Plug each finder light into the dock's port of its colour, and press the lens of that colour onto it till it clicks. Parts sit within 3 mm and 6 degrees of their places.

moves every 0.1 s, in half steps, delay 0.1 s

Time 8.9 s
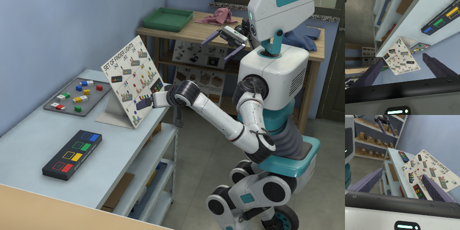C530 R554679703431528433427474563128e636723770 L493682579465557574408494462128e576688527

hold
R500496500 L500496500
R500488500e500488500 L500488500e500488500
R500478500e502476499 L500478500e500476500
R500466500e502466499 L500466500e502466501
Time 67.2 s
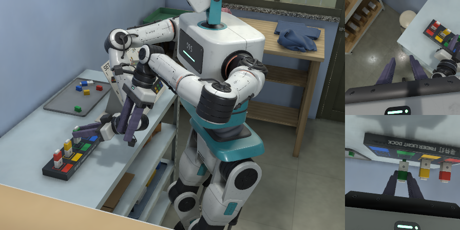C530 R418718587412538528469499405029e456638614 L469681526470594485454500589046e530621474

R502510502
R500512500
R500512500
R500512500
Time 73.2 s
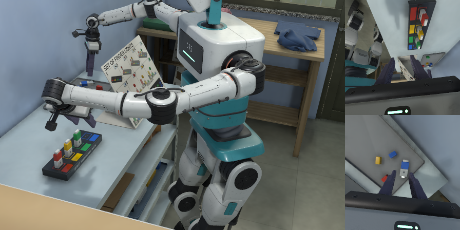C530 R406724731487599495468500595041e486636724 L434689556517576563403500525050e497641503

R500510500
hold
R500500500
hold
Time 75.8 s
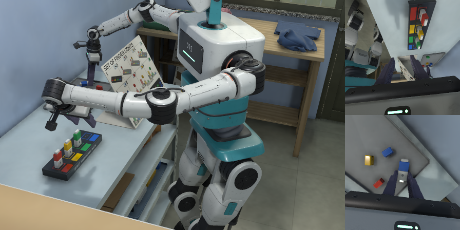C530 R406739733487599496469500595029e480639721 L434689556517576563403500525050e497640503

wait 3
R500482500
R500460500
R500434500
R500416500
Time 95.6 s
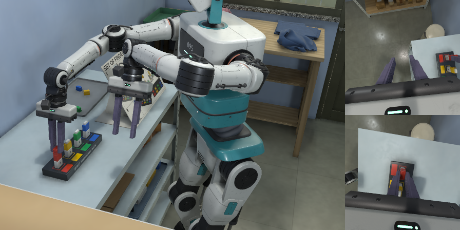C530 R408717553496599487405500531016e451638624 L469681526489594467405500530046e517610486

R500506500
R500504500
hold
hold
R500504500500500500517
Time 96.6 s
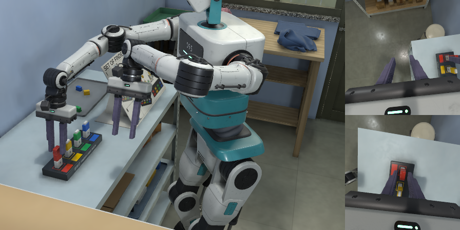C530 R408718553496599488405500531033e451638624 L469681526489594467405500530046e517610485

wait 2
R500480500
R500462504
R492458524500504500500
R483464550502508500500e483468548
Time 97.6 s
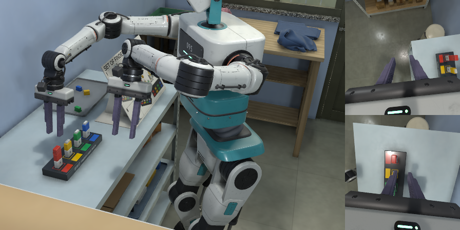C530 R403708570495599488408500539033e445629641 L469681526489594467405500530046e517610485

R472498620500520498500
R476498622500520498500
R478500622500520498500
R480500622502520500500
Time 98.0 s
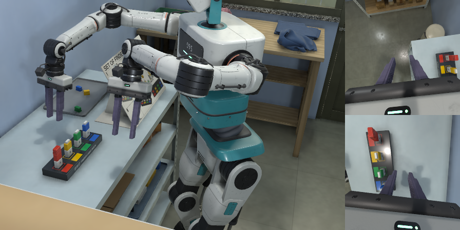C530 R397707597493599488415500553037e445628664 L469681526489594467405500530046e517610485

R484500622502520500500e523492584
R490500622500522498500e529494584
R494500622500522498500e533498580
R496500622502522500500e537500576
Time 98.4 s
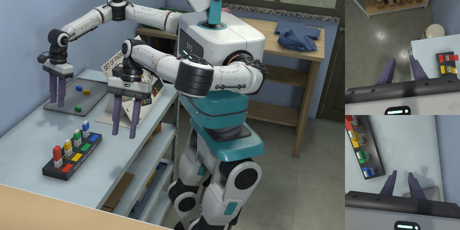C530 R393707623491599490424500566037e450627684 L469681526489594467405500530046e517610485

R500500622502522500500e541504575
R504500622500522500500e545502571
R510502622500522498500e549506567 Le500496502
R512500622500522498500
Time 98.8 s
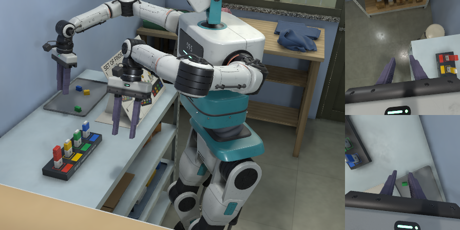C530 R393707650489599491437500577037e459627701 L469681526489594467405500530046e517611485

R518502620502522500500
R522504620502522500500
R526506618500522500500
R530508618500522500500
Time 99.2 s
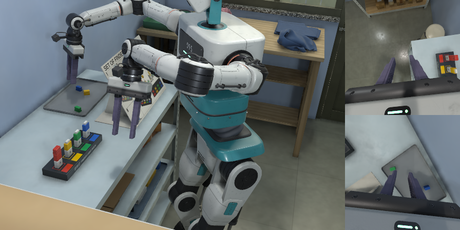C530 R397708677488599493451500587037e472630715 L469681526489594467405500530046e517610486

R536512616502524500500
R537522606502522500500
R523550566500514500500
R508572526
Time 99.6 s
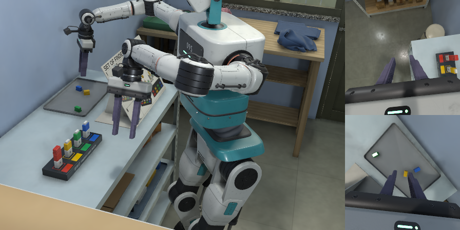C530 R404710699487599495464500593037e486634724 L469681526489594467405500530046e517610486

R500570506
R500554500502500500500
R502536498
R502522500
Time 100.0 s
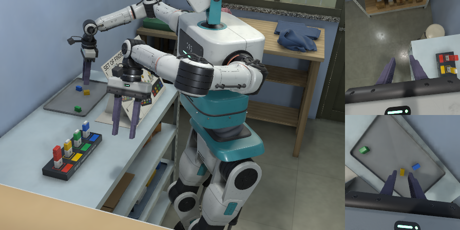C530 R406725706487599495468500595037e485635724 L469681526489594467405500530046e517610486

R500510500
hold
hold
R500510500
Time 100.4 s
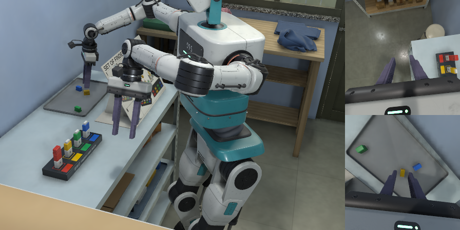C530 R406728706487599496468500595037e484635723 L469681526489594467405500530046e517610486

R500522500
R500532500
R500534502
R500532502
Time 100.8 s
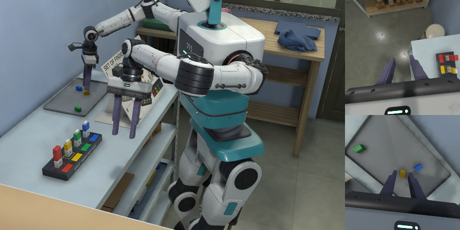C530 R406731705487599496468500595037e482636722 L469681526489594467405500530046e517610486

R500526500
R500518500
R500510500
R500506500
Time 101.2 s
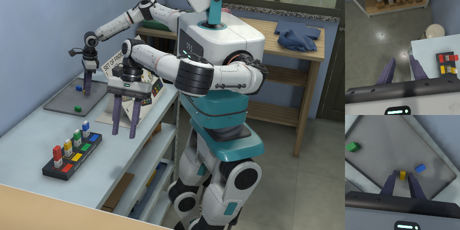C530 R406738706487599496468500595037e481637721 L469681526489594467405500530046e517610486

hold
hold
R500498500500498500471
hold
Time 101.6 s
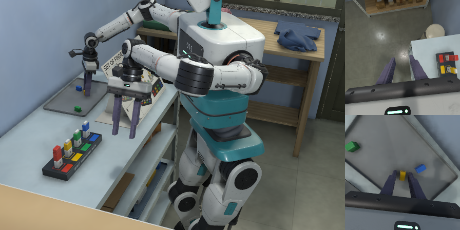C530 R406739706487599496468500595037e480637721 L469681526489594467405500530046e517610486

hold
hold
hold
hold
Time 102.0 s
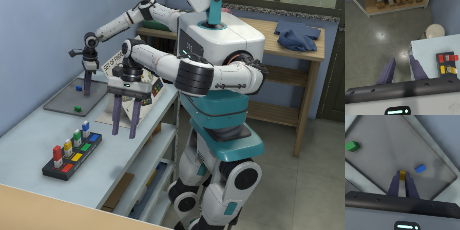C530 R406739706487599496467500595016e480637721 L469681526489594467405500530046e517610486

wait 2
R500482500
R500462500
R500438500
R498422496
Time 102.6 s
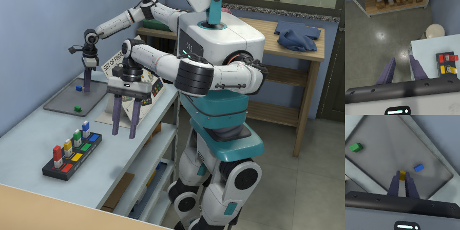C530 R406733706487599496468500595016e482636722 L469681526489594467405500530046e517610486

R490414482500496498500
R481418458500490498500
R469444426500484500500e462480478 Le500500500
R461472399500478500500
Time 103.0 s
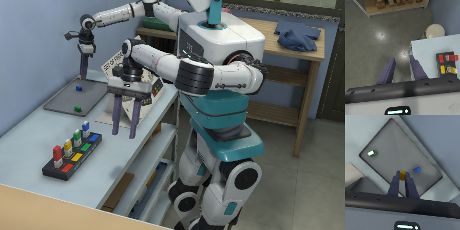C530 R404717701487599495464500593016e484635723 L469681526489594467405500530046e517610486

R461486387500476500500
R470494386500476500500
R476496384500474500500
R482498382498474500500
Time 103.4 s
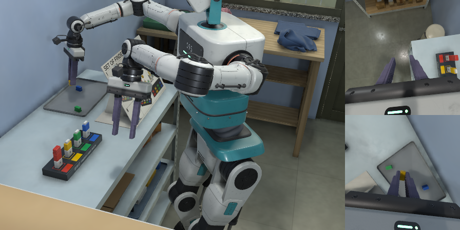C530 R396712678488599493449500586016e471631714 L469681526489594467405500530046e517610486

R488500380498476500500e449488441
R494500380500476502500
R500498380500476502500
R506500380498476500500
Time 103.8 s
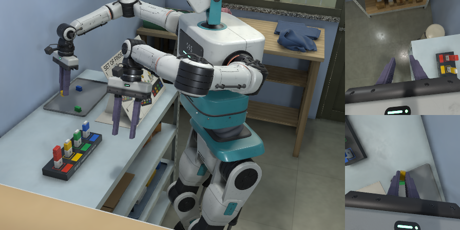C530 R393712652490599491433500574016e459628701 L469681526489594467405500530046e517610486

R512500380498476500500
R516500380498478500500
R522500382500478500500e469494426
R524498382500478500500e473492422
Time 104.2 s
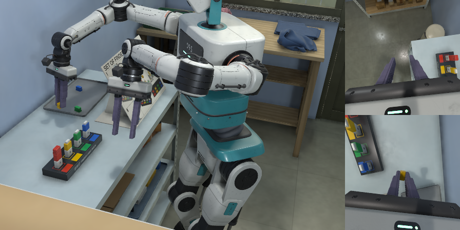C530 R396712622492599489420500560016e451628686 L469681526489594467405500530046e517610486

R530498382498478500500
R534500384498478500500
R538500384500480502500
R539502389500482502500
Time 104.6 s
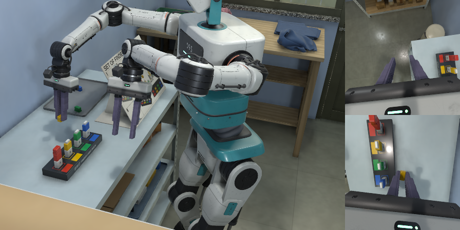C530 R403712596494599488411500545016e445628669 L469681526489594467405500530046e517610486

R537500400498482500500
R533500416498484500500
R527500434498488500500
R521500450500492500500
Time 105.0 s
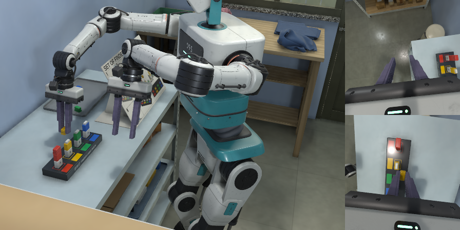C530 R411712576496599487406500534016e444629652 L469681526489594467405500530046e517610486

R514502470500496500500
R508506486
R502504496498498500500
hold
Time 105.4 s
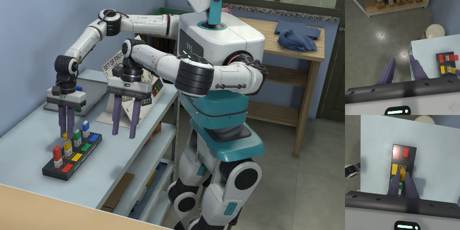C530 R413713570496599487405500531016e445630646 L469681526489594467405500530046e517610486

hold
hold
R500506500
R500510498502500500500
R500512498
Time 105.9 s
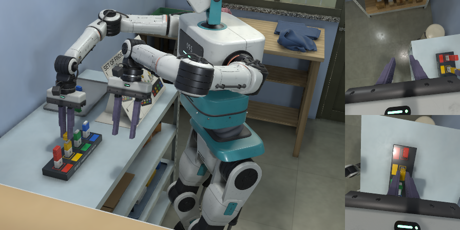C530 R413713570496599487405500531016e445630646 L469681526489594467405500530046e517610486

R500512500
R500512500
R500514500
R500520500
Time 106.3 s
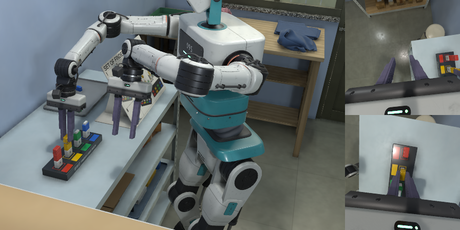C530 R413716570496599488405500531016e445632645 L469681526489594467405500530046e517610486

R500522500
R500524500500500500500
Re502500498
R500514500
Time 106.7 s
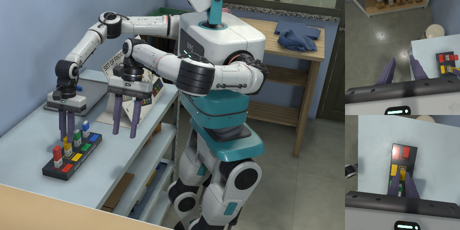C530 R413717570495599487405500531016e445633645 L469681526489594467405500530046e517610486

R500506500
R500504500
hold
hold
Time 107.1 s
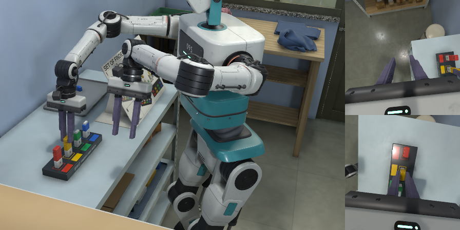C530 R413717570496599487405500531016e445631645 L469681526489594467405500530046e517610486

R500502500500500500517
hold
hold
hold
hold
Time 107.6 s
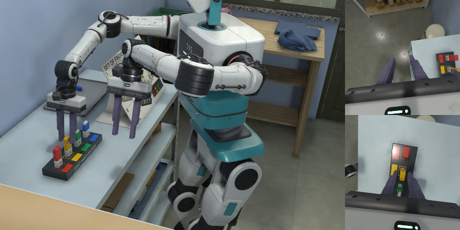C530 R413717570496599488405500531033e445631645 L469681526489594467405500530046e517610486

hold
R500482500
R498464502
R486456518500502500500
R473460542
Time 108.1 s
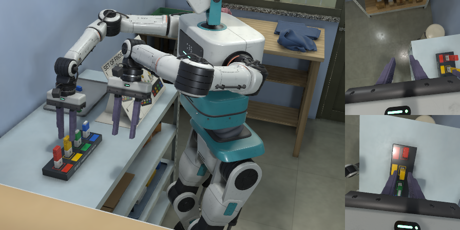C530 R413713570496599487405500531033e445629646 L469681526489594467405500530046e517610486

R455474573500504500500
R441488597500508500516
R439496609500508500500
R445498613500508500500
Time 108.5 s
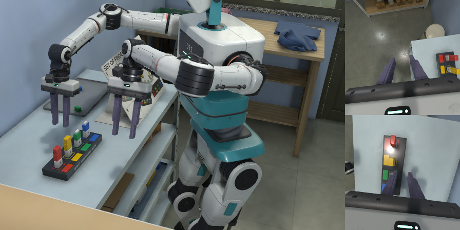C530 R404707585495599488406500534033e444627657 L469681526489594467405500530046e517610486

R452500615500508500500
R458500619500510500500
R468500622500510500500
R478500622500510500500e523496576
